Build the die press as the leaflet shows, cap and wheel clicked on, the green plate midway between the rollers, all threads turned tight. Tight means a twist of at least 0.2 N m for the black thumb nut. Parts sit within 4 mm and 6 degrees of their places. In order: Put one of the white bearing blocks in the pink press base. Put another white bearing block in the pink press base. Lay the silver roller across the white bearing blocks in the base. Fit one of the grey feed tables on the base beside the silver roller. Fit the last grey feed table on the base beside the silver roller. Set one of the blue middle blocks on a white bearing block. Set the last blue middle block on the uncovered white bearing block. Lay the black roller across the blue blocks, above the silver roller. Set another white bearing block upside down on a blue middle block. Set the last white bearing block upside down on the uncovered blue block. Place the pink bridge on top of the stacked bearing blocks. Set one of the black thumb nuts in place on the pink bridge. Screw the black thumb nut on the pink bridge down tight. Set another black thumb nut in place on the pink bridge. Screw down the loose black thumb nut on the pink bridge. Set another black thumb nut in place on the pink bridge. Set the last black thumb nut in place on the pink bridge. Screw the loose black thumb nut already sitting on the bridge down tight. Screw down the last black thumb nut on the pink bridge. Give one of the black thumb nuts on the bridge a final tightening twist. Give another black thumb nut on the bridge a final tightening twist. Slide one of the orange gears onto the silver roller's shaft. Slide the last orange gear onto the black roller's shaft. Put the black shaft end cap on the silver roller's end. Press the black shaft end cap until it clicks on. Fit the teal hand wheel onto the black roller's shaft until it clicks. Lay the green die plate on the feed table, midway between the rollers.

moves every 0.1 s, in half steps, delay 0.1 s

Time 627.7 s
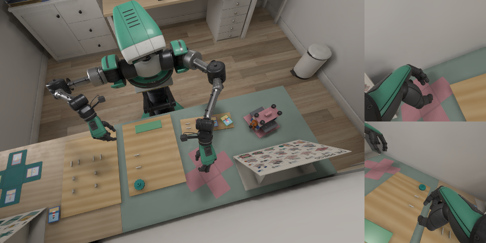C564 R405701327530595509527500404019t515523624i515570626m506544574r491540565l479539559e321690392 L512710292476597490463500593031t515477624i523430625m507430625r490460566l478461560e537676401

B498463496
B498466496
B498470496
B498474496
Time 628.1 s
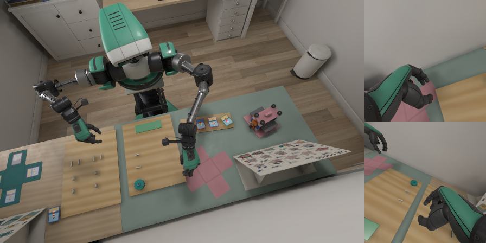C564 R387701324530595508525500403019t515523624i515570626m506544574r491540565l479539559e304690391 L494710288476597491464500593031t515477624i523430625m507430625r490460566l478461560e521676396

B499478497
B499481498
B499485498
B499488499
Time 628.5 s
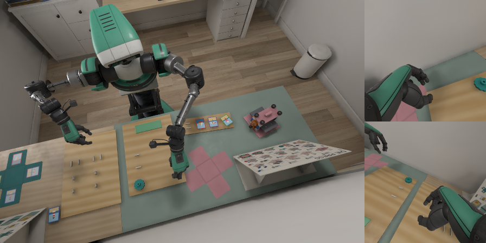C564 R377701323530595508525500403019t515523624i515570626m506544574r491540565l479539559e294690390 L484710285476597491465500594031t515477624i523430625m507430625r490460566l478461560e510676393

B500492499
hold
hold
hold
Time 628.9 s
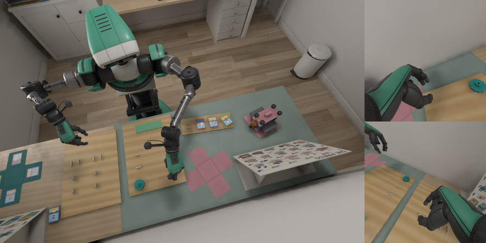C564 R372701322530595508524500403019t515523624i515570626m506544574r491540565l479539559e290690389 L478710284476597491465500594031t515477624i523430625m507430625r490460566l478461560e507676392

hold
hold
L496500501
L486506498
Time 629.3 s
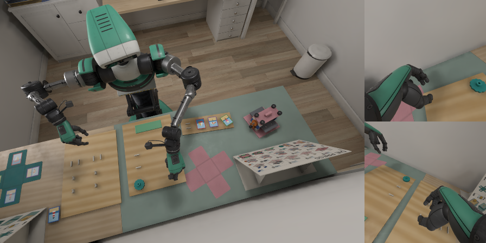C564 R372701322530595508524500403019t515523624i515570626m506544574r491540565l479539559e290690389 L479710284476597491465500594031t515477624i523430625m507430625r490460566l478461560e507676392

L471516491
L445528486
L424538482
L410546479
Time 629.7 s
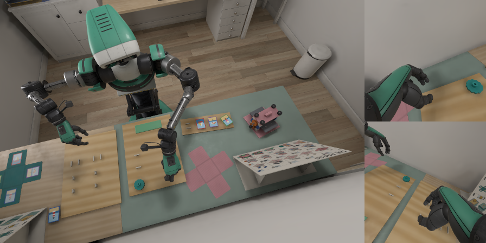C564 R373700322530595508524500403019t515523624i515570626m506544574r491540565l479539559e290690389 L473713283476597491465500594031t515477624i523430625m507430625r490460566l478461560e504677390

L406548477e445510466
L406548477e437508465
L410544479
L420542482
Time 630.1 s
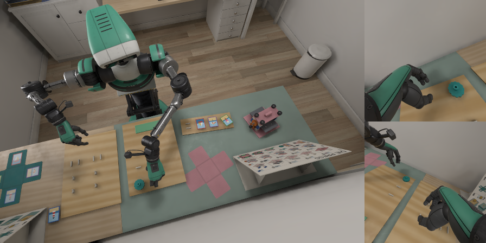C564 R372701322530595508524500403019t515523624i515570626m506544574r491540565l479539559e290690389 L453723278476597491465500594031t515477624i523430625m507430625r490460566l478461560e492680382

L434532484
L454522489
L475512493
L490504497
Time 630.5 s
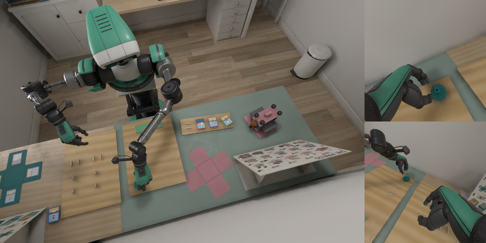C564 R372701322530595508524500403019t515523624i515570626m506544574r491540565l479539559e290690389 L439731274476597491465500594031t515477624i523430625m507430625r490460566l478461560e481684377

hold
hold
hold
hold
L496512501
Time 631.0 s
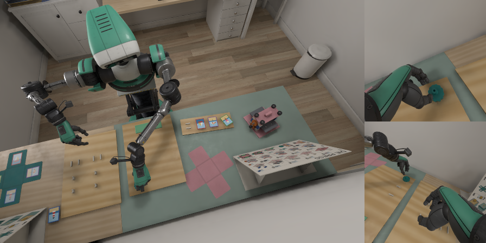C564 R372701322530595508524500403019t515523624i515570626m506544574r491540565l479539559e290690389 L437732274476597491465500594031t515477624i523430625m507430625r490460566l478461560e480685377

L492528499501500502500
L489544498
L488548497
L490538497500498500500
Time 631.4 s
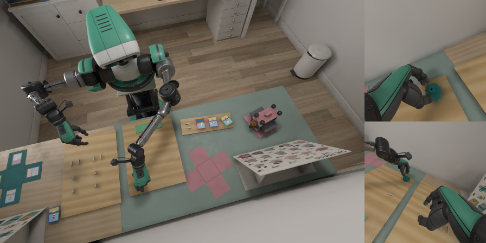C564 R372701322530595508524500403019t515523624i515570626m506544574r491540565l479539559e290690389 L436737273475597492465499594031t515477624i523430625m507430625r490460566l478461560e479687376

L494522499t500497500i500502500m500503500
L498512501t500495500i500504500m500505500
Lt500495500m500505500
L498502501t500495500i500504500m500505500
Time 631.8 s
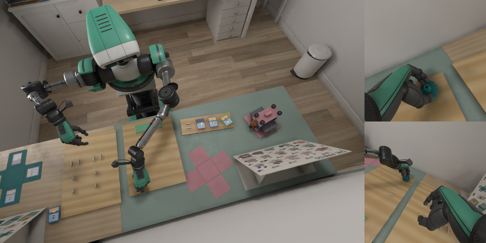C564 R372701322530595508524500403019t515523624i515570626m506544574r491540565l479539559e290690389 L434743273475597491464499593027t515474624i523432625m507432625r490460566l478461560e477690376

Lt500496500i500504500m500505500
Lt500496500i500504500m500505500
Lt500501500i500504500m500505500
Li500504500m500505500
